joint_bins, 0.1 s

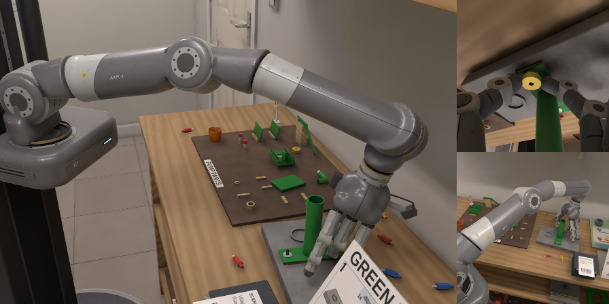R joints -8 72 -25 37 -12 112 48, 745 22 62, -29 4 -96, -3 -100 -3, 24, tips 0 -26 175, 30 109 170, 0 21 177, -30 110 168. Torso joints 741. Camera 818 -793 675, -31 83 -46, 94 35 0

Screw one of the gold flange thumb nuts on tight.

123 123 132 138 120 116 97 37 128 128 128 128 128 128 128 128 128 128 128 128 128
